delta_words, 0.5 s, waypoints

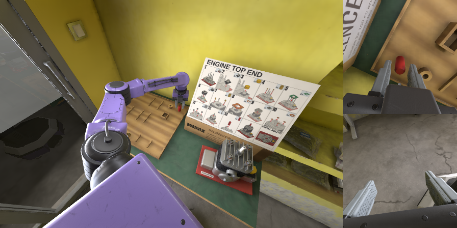R 83 1003 -390, -61 57 -55, -68 0 74, 94. L 57 612 586, 0 100 0, -99 0 13, 34. Base. Head 48 50. Camera 1489, 0 77 64, 100 0 0

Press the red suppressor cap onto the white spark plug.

R right 0 L right 1 down 19 tipnear 1 B500500500
